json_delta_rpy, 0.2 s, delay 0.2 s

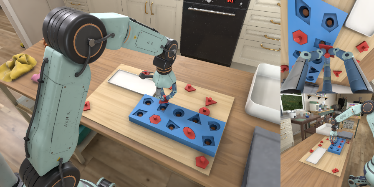R 460 -104 895, 1 -1 -100, 99 -17 1, 9, tips 0 -12 146, 10 6 147, -11 6 147. Base. Camera -78 -353 1526, 57 40 -71, 50 -86 -8

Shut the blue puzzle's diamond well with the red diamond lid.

{"arm": {"position": {"x": -31.7, "y": 24.4, "z": -3.1}, "rotation": {"roll": -0.3, "pitch": 0.2, "yaw": -8.2}, "grip": 0.00}}
